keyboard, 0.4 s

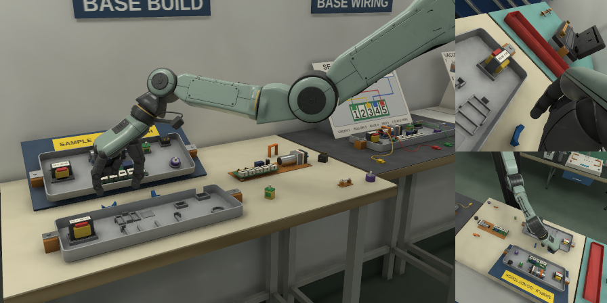R -269 377 906, -11 99 10, -85 -4 -52, 43, tips 19 13 148, 19 99 150, 8 53 90, -13 48 80. Base. Camera 439, -1 31 95, 100 2 0

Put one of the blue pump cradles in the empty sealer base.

> a1 f1 w4
